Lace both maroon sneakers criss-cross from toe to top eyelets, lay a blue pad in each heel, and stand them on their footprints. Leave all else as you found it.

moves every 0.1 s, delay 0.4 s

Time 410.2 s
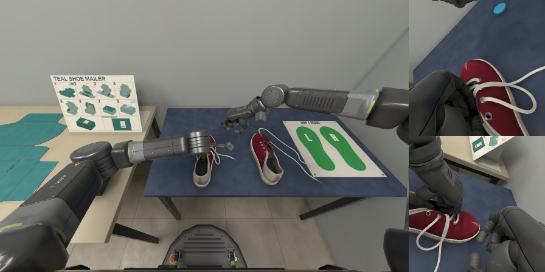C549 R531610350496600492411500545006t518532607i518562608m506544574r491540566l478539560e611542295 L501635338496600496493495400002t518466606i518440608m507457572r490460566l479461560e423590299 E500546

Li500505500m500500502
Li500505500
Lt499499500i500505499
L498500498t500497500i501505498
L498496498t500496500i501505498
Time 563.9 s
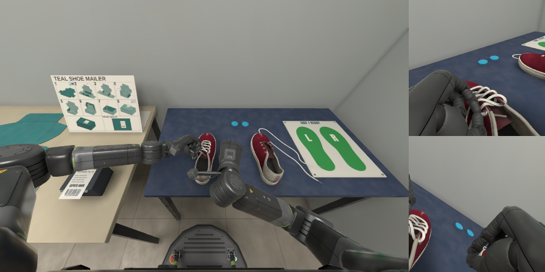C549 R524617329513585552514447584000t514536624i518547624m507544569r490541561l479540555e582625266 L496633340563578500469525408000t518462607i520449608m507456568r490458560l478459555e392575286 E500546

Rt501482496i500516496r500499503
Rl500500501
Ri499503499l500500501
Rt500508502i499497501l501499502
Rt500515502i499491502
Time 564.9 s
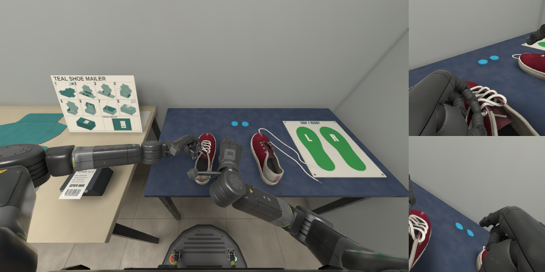C549 R524617329513585552514447584064t515494624i515603625m507544574r490540566l479539560e582625266 L496633340562578500469525408000t518462607i520449608m507456568r490458560l478459555e392575286 E500546

Rt501511491i501490487
Rt501511497i501490493
Rt501511499i501490498
Rt501509500i501488500
Ri501488500
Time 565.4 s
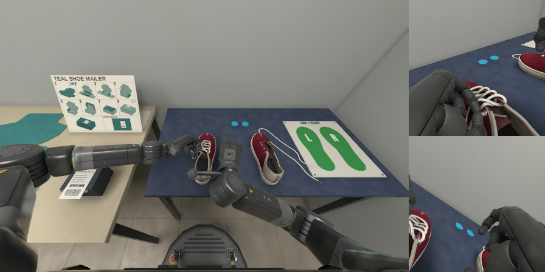C549 R524617329513585552514447584033t516515610i516582615m507544574r490540566l479539560e582625266 L496633340562578500469525408000t518462607i520449608m507456568r490458560l478459555e392575286 E500546

Ri500495500
Rt500504500i500496500
Rt499495499i500498499l500500499
Rt500498498i501494498m500500497r500501498l500500498
Rt500501500i500499500m500500501r500501500l499500500
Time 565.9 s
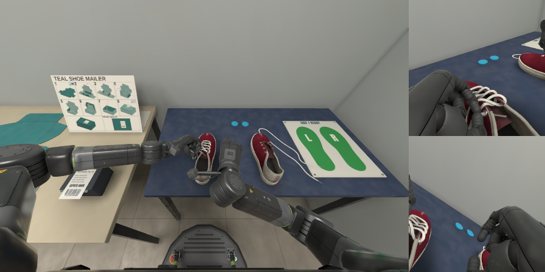C549 R524617329513585552514447584010t517529607i517565608m507544574r490540566l479539560e582625266 L496633340562578500469525408000t518462607i520449608m507456568r490458560l478459555e392575286 E500546

Rt501503501l500500501
Rt500504501l500500501
Rt500500499i500499500m499500500
Rt500502498i501497498m500500497r500500498l500500498
Rt500501500i500501500m499500500r500499500l501500500
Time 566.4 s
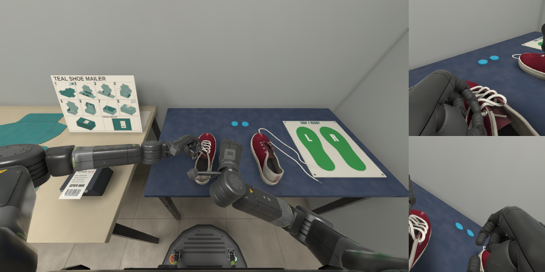C549 R524617329513585552514447584007t517529606i518559607m507543572r490540565l479539559e582625266 L496633340562578500469525408000t518462607i520449608m507456568r490458560l478459555e392575286 E500546

Rt500502500i500501500m500500501r500500501
Rt500501501l500500501
hold
Rt500499500i499501500
R494502502499500500500t500499500
R484505505
R475509508498499501500e478502509
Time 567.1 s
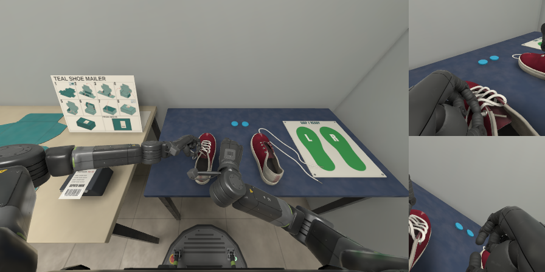C549 R524617329513585552514447584003t517533606i518560607m506543574r490540566l479539560e582625266 L496633340562578500469525408000t518462607i520449608m507456568r490458560l478459555e392575286 E500546

R471510509498499501500e476501510
R470511509498499501500
R470510510498499500500
R474511508498499500500
R480513506498500501500
R488514503499500501500
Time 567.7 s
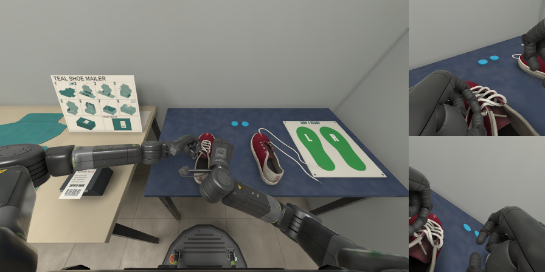C549 R515620331513586550514449585005t517533606i518561607m506543574r490541566l479539560e575626268 L496633340562578500469525408000t518462607i520449608m507456568r490458560l478459555e392575286 E500546

R495515501
R500514500
R502512499
R501510499e504500499
R501508499
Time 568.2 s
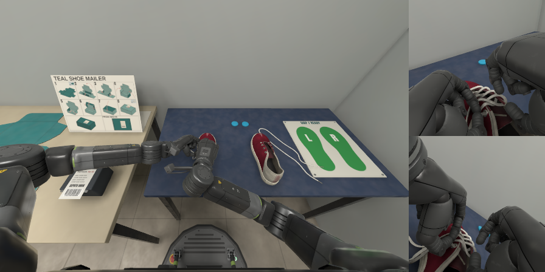C549 R503627335512588547513452587005t517533606i518561607m506543574r490541566l479539560e565627270 L496633340563578500469525408000t518462607i520449608m507456568r490458560l478459555e392575286 E500546

R501505500
hold
hold
R501500499
R501501500
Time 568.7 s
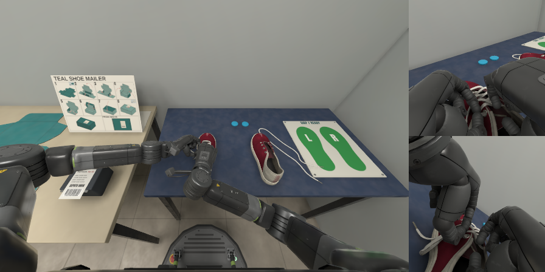C549 R503633335512587547513452587005t517533606i518561607m506543574r490541566l479539560e566627268 L496633340563578500469525408000t518462607i520449608m507456568r490458560l478459555e392575286 E500546

R502503501
hold
hold
hold
Rt500503500i500498500
